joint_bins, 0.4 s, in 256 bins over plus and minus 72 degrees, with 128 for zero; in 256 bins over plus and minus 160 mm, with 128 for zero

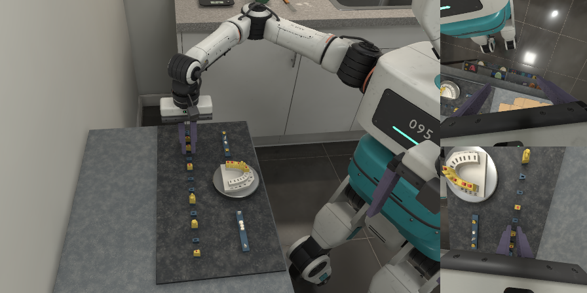R joints 103 70 -104 96 -86 88 -41, 451 -411 894, 0 0 -100, 92 -39 0, 15. L joints 121 39 -82 115 124 -103 82, 322 137 1094, 0 0 -100, 0 100 0, 128. Torso joints 316. Camera 746 226 1584, -38 -61 -70, -86 51 3

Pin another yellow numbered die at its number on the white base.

129 128 129 128 129 130 128 16 128 128 128 128 128 128 128 255 128
